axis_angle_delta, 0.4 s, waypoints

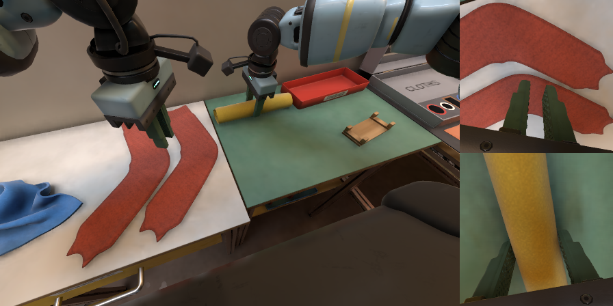R 610 -225 844, 11 0 -99, 99 4 11, 48. L 452 28 956, 0 1 -100, -89 46 0, 16. Base. Head -18 54. Camera 218 -23 1185, 57 -18 -80, -31 -95 0

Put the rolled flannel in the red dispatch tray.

right position: -0.1 0.0 1.0; rotation: -0.33 -0.40 0.86 0.1; gripper: 3.6
left position: 0.0 0.0 0.0
base: 0.0 0.0 0.0
head: 0.1 -0.2
